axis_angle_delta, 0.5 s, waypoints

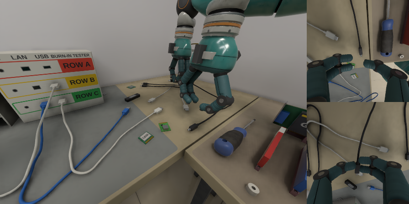R 594 -89 72, -4 7 -100, -96 -27 2, 5, tips 0 -13 129, 12 10 130, -12 10 131. L 413 -106 66, -2 8 -100, -93 -37 -1, 22, tips 0 20 129, 12 -19 130, -12 -19 130. Base. Head 0 29. Camera 194 0 198, 88 0 -48, 0 -100 0

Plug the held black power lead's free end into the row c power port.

right position: 0.1 0.0 0.0; rotation: -0.32 -0.86 -0.39 0.9; gripper: 0.0; thumb: 0.0 0.8 -0.5; index: 0.0 -0.6 -0.3; middle: 0.0 -0.8 -0.4
left position: 0.2 -1.1 -1.6; rotation: -0.69 -0.69 0.23 0.6; gripper: 2.2; thumb: 0.0 0.0 0.0; index: 0.0 0.0 0.0; middle: 0.0 0.0 0.0
base: 0.0 0.0 0.0
head: -0.2 0.0
